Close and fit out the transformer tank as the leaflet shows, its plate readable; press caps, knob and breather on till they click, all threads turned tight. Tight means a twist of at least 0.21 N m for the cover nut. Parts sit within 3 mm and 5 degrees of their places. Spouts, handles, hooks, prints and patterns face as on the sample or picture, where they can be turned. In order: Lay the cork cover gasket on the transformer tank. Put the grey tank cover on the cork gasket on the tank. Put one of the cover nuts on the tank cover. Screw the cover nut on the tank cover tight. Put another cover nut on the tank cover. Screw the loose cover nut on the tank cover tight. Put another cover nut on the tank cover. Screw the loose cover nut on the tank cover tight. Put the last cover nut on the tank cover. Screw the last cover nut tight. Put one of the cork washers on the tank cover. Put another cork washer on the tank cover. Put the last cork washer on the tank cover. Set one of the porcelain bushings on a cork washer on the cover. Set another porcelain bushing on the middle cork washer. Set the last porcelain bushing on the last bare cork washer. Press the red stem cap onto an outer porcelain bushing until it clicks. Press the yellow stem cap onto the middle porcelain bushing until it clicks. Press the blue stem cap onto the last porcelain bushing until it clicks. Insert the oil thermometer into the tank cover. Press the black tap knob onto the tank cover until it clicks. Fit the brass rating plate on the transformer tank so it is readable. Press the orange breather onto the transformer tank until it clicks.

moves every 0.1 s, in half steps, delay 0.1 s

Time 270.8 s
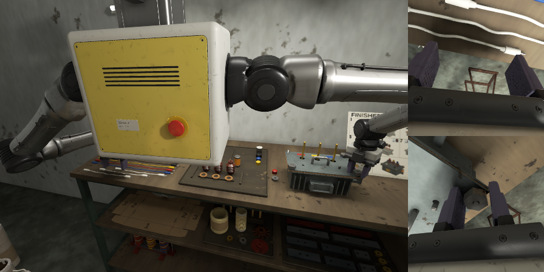C522 R641613421500600500557500418027e624520356 L382629474500600500598500478094e342572404

hold
hold
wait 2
R500500500500544500500
R500500500500588500500
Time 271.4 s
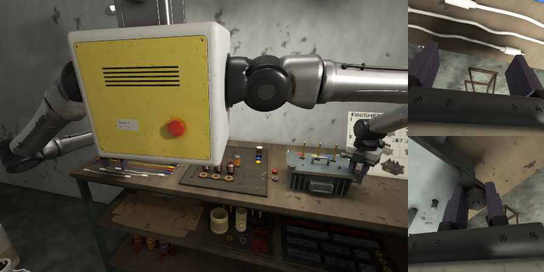C522 R641613421500600500554500416027e624520356 L382629474500600500598500478094e342572404

R500500500500604500500
R500500500500604500500
R500500500500606500500
R500500500500606500500
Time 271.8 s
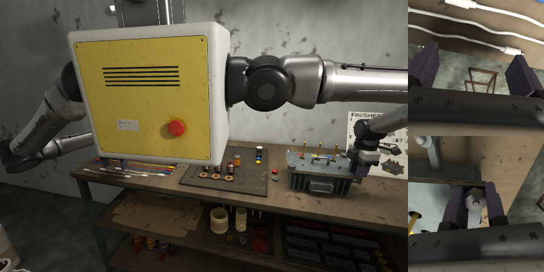C522 R641613421500600500470500405027e624520356 L382629474500600500598500478094e342572404

R500500500500604500500
R500500500500604500500
R500500500500606500500
R500500500500606500500
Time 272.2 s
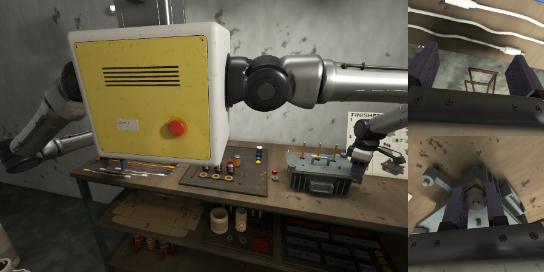C522 R641613421500600500417500445027e624520356 L382629474500600500598500478094e342572404

R500500500500606500500
R500498500500606500500
R500498500500606500500
R500498500500606500500
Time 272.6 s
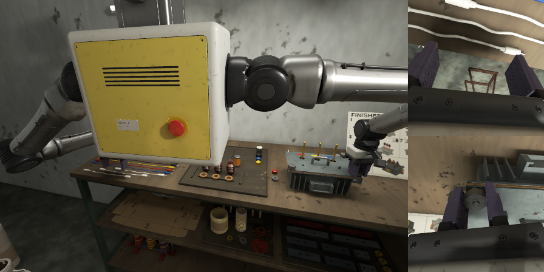C522 R641613421500600500402500521027e624520356 L382629474500600500598500478094e342572404

R501498501500606500500
R501498501500604500500
R501498501500604500500
R501498501500602500500
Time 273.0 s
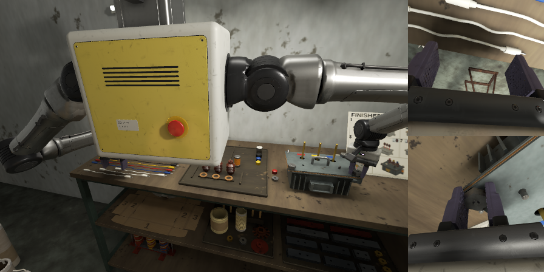C522 R641614421500600500446500584027e624520356 L382629474500600500598500478094e342572403

R500498500500578500500
R500498500500552500500
R500498500500540500500
R500498500500536500500
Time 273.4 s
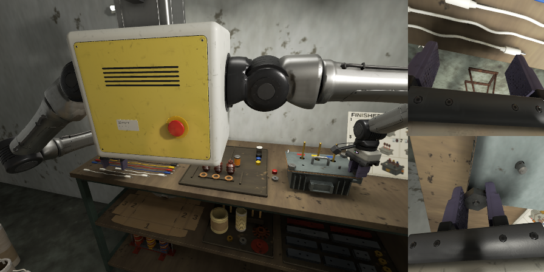C522 R641614421500600500499500600027e624520356 L382629474500600500598500478094e342572404

R500498500500536500500
R500498500500538500500
R500498500500538500500
R500498500500536500500
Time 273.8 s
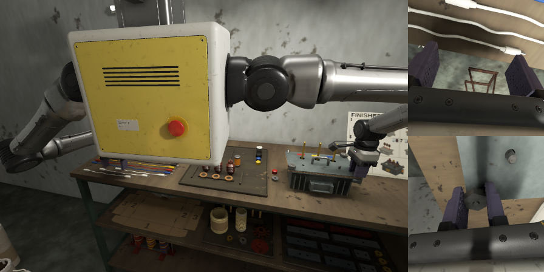C522 R641614421500600500525500597027e624520356 L382629474500600500598500478094e342572403

R500498500500530500500
R500498500500522500500
R500500500500492500500
hold
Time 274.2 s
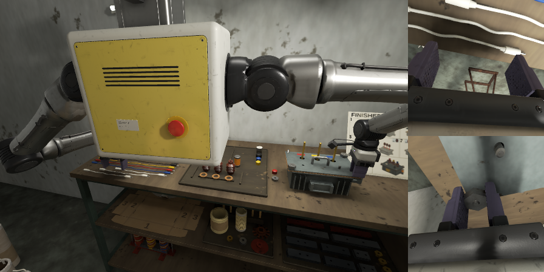C522 R641614421500600500535500594027e624520356 L382629474500600500598500478094e342572404

R500500500500492500500
hold
hold
R500500500500496500511
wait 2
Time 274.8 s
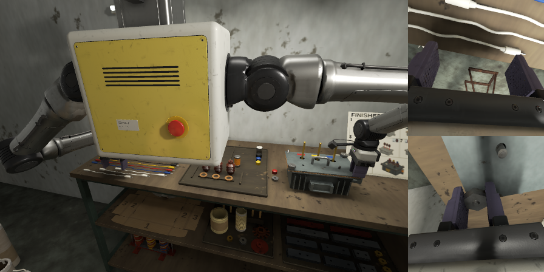C522 R641614421500600500533500595031e624520356 L382629474500600500598500478094e342572404

hold
hold
hold
R500492500
R500476500
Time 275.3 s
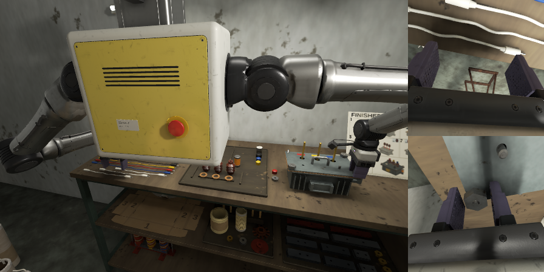C522 R641613421500600500532500595038e624519356 L382629474500600500598500478094e342572404

R494456503500496500500
R483436509500486497503
R465434517498464496500
R449452526497434492500
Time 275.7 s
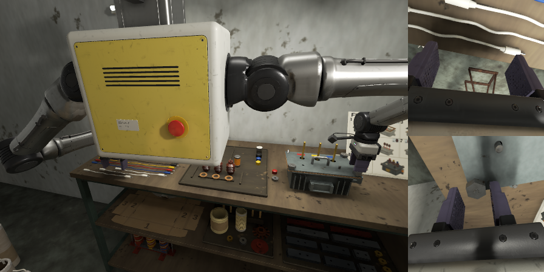C522 R637601423502600500519499598038e624511355 L382629474500600500598500478094e342572404

R436476531495410490500
R432492533492402488500
R431500534490402488500
R432504535490402488500
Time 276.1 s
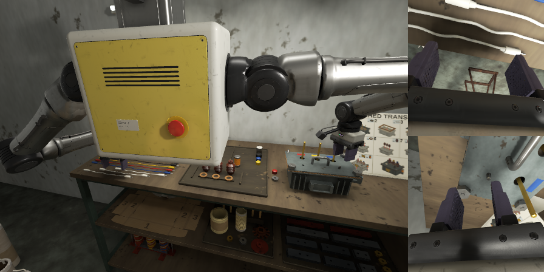C522 R623598430512599499451506587041e624517357 L382629474500600500598500478094e342572404

R432508535487402488500
R432508535484404488500
R431508534481404488500
R431506534478404488500
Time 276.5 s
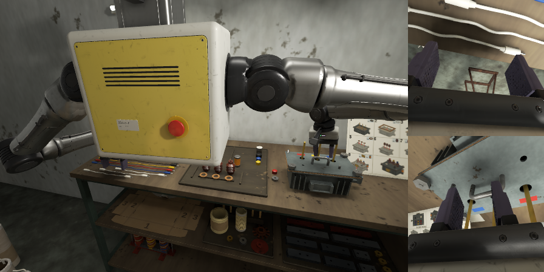C522 R610599436520598500410518539041e623534362 L382629474500600500598500478094e342572404

R431508534475404488500
R432508535474404487500
R434508534473404488500
R434512534470406489500
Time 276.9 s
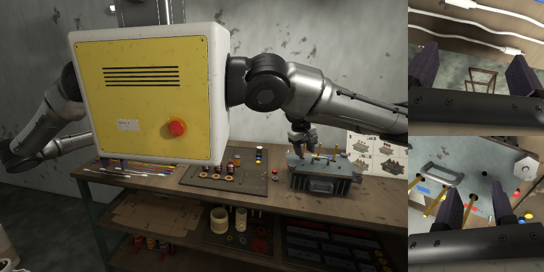C522 R595601444529596500410528466041e619550374 L382629474500600500598500478094e342572404

R435520533467408489500
R436528531464408489500e472538572
R446540526463408487500
R463556520461410489500
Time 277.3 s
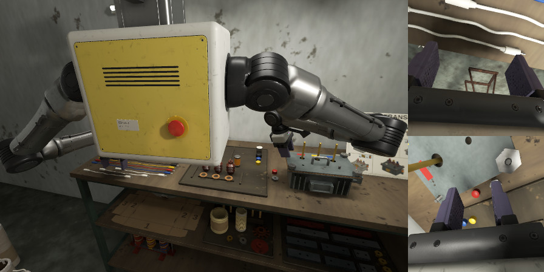C522 R581605451538592499457517411041e613559389 L382629474500600500598500478094e342572403

R478570512467426492500
R490580505481460494500
R497576500494486497500
R499558499
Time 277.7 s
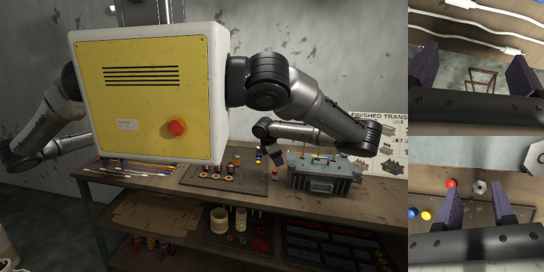C522 R577621453544590499499499400041e609565393 L382629474500600500598500478094e342572404

R501536499
R500516500
R500504500
hold
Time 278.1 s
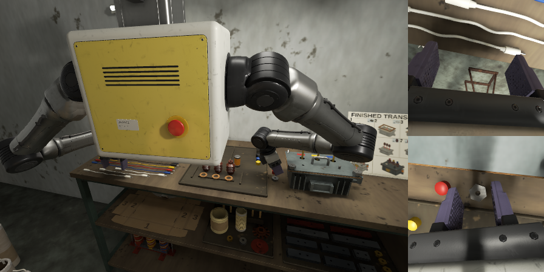C522 R577628453544590500500500400041e608567393 L382629474500600500598500478094e342572403

hold
R500512500499498501500
R500528500499494501500
R499538501
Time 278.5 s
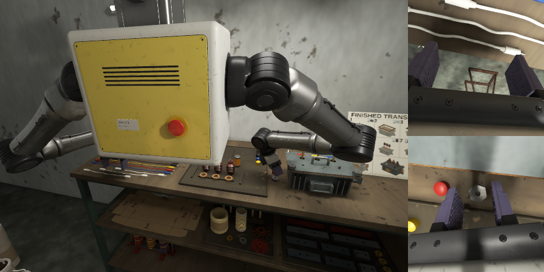C522 R577631453543590500502499400041e607567393 L382629474500600500598500478094e342572403

R500542500
R501536501501498499500
R500524500
R500512500
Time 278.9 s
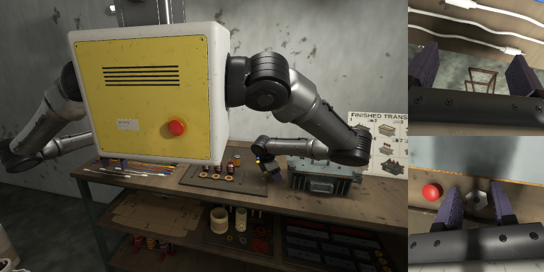C522 R577638453544590501503499400041e605570393 L382629474500600500598500478094e342572403

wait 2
R500498500500500500460
hold
R500500500
hold
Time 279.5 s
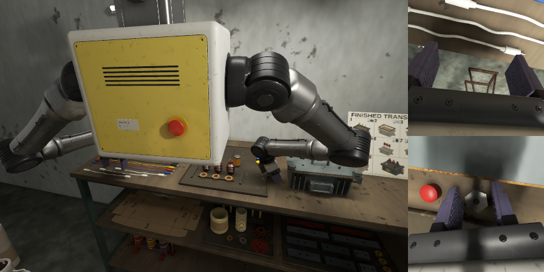C522 R577639453544590501503499400032e605570393 L382629474500600500598500478094e342572403

hold
hold
hold
hold
R500486500
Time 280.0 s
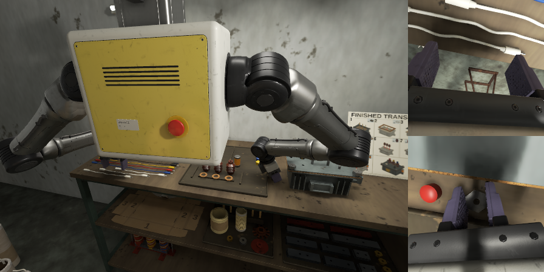C522 R577639453544590501503499400027e605570393 L382629474500600500598500478094e342572403

R500468500
R501444501
R500426500
R500412500
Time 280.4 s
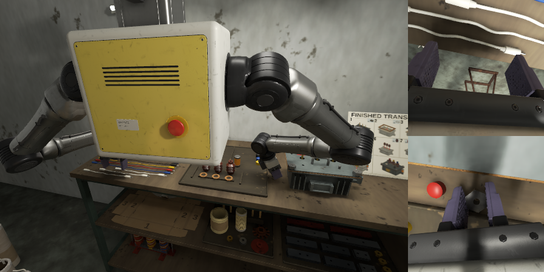C522 R577627453544590501503500400027e608566392 L382629474500600500598500478094e342572403

R504408504
R521416519
R538428535
R552442550
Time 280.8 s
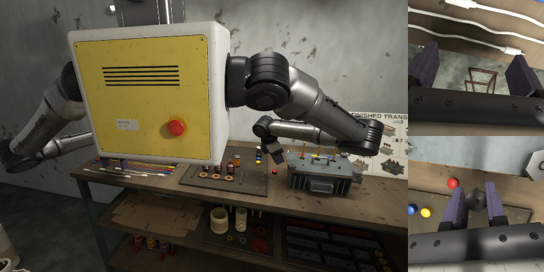C522 R581609457544590501503499400027e612559394 L382629474500600500598500478094e342572403

R559452557
R559460557
R555470550
R537492534
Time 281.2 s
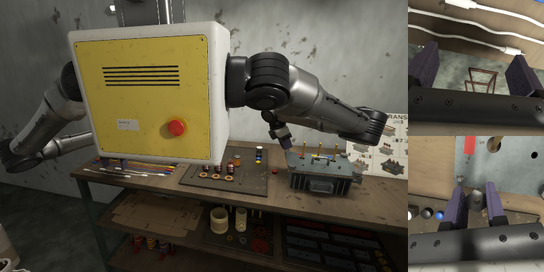C522 R592601468544590501503499400027e613553398 L382629474500600500598500478094e342572403

R518512516
R504514504
hold
hold
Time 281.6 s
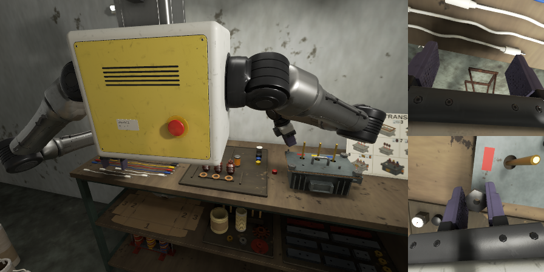C522 R595602471544590501503499400027e613554398 L382629474500600500598500478094e342572403

R500502500
R500506500
R499510501
R499510501
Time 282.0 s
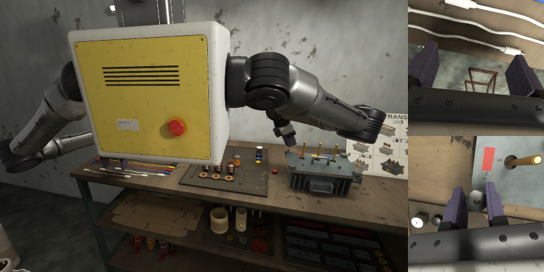C522 R595604471544590501503499400027e613554398 L382629474500600500598500478094e342572403

R500510500
R500510500
R500512500
R500512500
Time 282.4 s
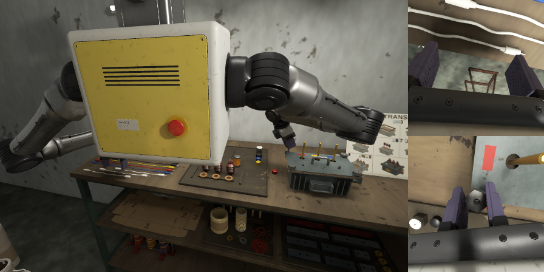C522 R595606471544590501503499400027e612555399 L382629474500600500598500478094e342572403

R500510500
R500510500
R500512500
R500512500
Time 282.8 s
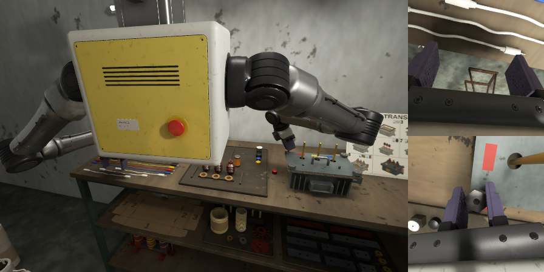C522 R595608471544590501503499400027e612556398 L382629474500600500598500478094e342572403

R500510500
R500510500
R500510500
R500506500
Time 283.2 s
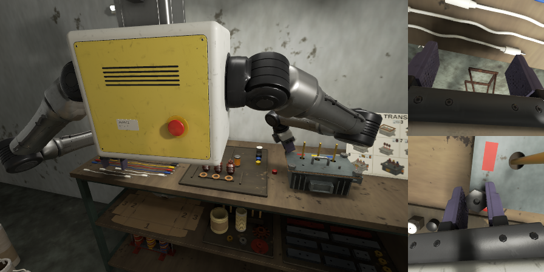C522 R595610471544590501503499400027e611557398 L382629474500600500598500478094e342572403

R500500500
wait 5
R500500500500500500510
hold
hold
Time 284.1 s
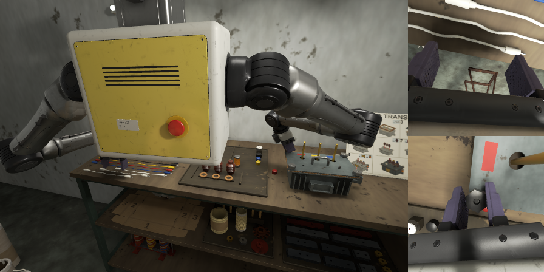C522 R595610471544590501503499400027e611557398 L382629474500600500598500478094e342572403

hold
hold
hold
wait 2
R497504503498464517500
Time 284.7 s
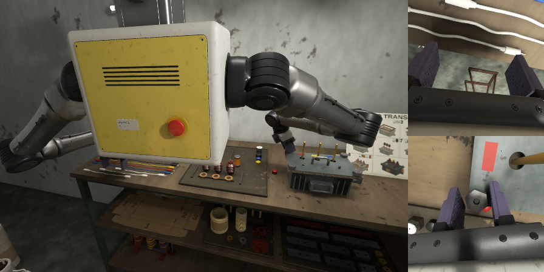C522 R595610471544590501503499400037e611557398 L382629474500600500598500478094e342572403

R496506504493426534500
R497506500487412537500
R494506500482412538500
R493506499475412534500
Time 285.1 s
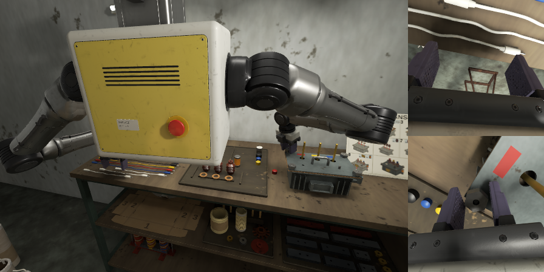C522 R594612471515598510559499419037e616551392 L382629474500600500598500478094e342572403

R496502499474418528463
R497502497484442518500
R499500499495470506500
hold
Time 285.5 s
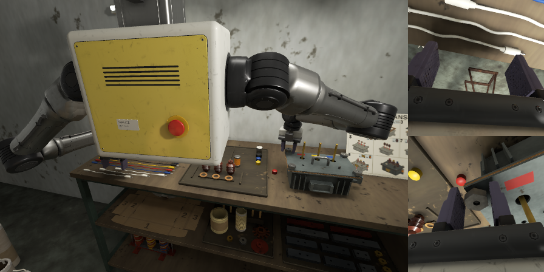C522 R594612471500600500588500452030e616549394 L382629474500600500598500478094e342572403

R500500500
R500500500500500500500
hold
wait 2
R500500500500548500500
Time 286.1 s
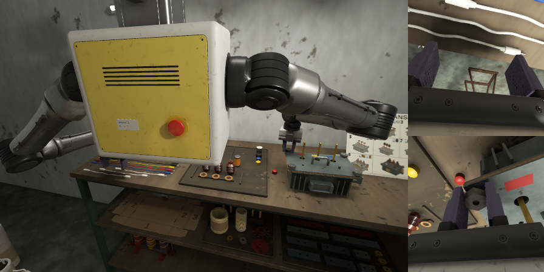C522 R594612471500600500586500449027e616549394 L382629474500600500598500478094e342572403

R500500500500594500500
R500500500500612500500
R499500501500614500500
R499500501500616500500
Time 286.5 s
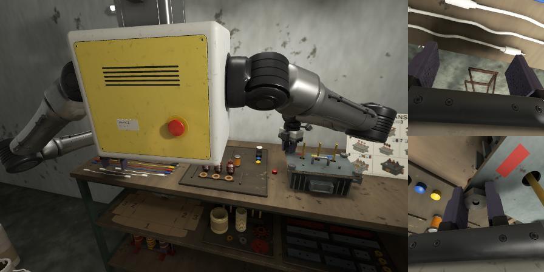C522 R594612471500600500530500405027e615552393 L382629474500600500598500478094e342572403

R499500501500614500500
R500500500500614500500
R499500501500614500500
R499500501500616500500
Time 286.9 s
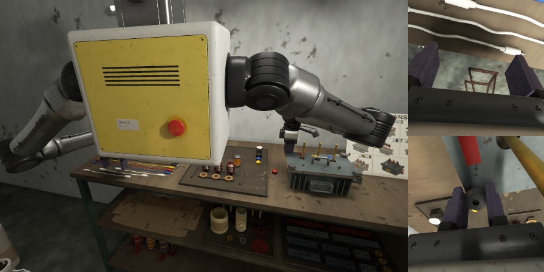C522 R594612471500600500448500415027e614555392 L382629474500600500598500478094e342572403

R499500501500614500500e496510499
R499500501500614500500
R499500501500614500500
R499500501500616500500
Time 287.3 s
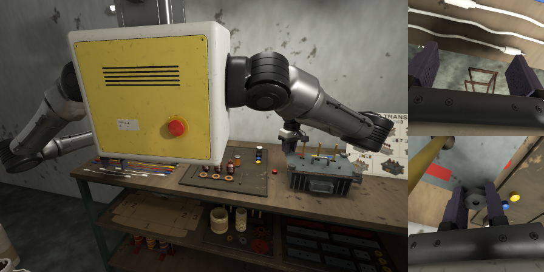C522 R594612471500600500400500494027e613558392 L382629474500600500598500478094e342572403

R499500501500616500500
R499498501500614500500
R499498501500614500500
R499498501500616500500
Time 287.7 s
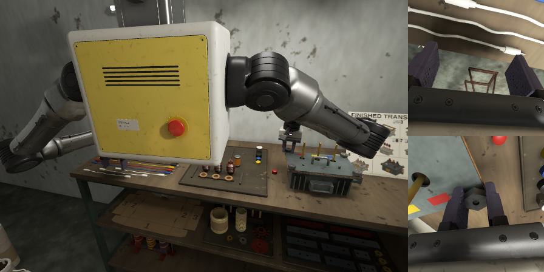C522 R594613471500600500431500572027e611563391 L382629474500600500598500478094e342572403

R499498501500614500500e491516498
R500498500500614500500
R500498500500614500500
R499498501500616500500
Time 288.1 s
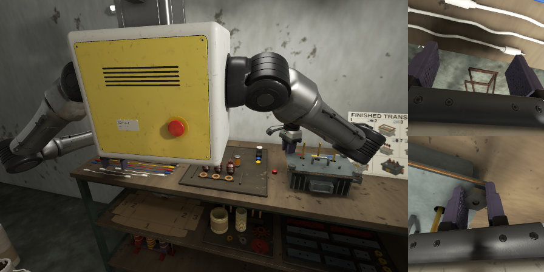C522 R594613471500600500509500600027e608567391 L382629474500600500598500478094e342572403

R499498501500616500500
R500498500500614500500
R500498500500606500510
R500498500500572500500
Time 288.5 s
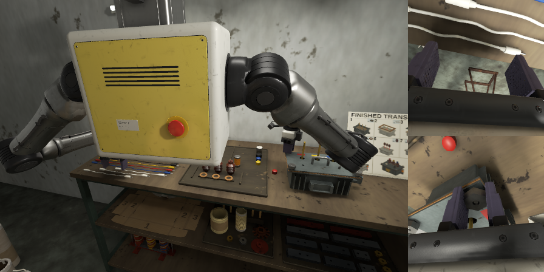C522 R594613471500600500573500568027e603574390 L382629474500600500598500478094e342572404

R500498500500536500500
hold
R500500500500502500500
hold
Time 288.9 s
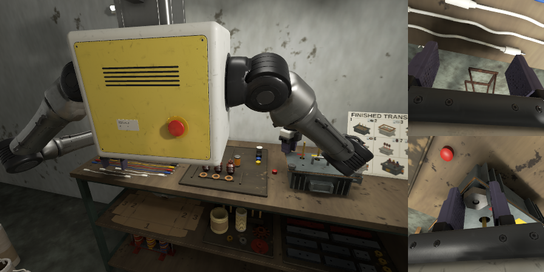C522 R594612471500600500583500556037e602575390 L382629474500600500598500478094e342572403

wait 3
R500500500500452500500e514480499
R500500500500404500500
R503500500500386500500
R500500500500386500500
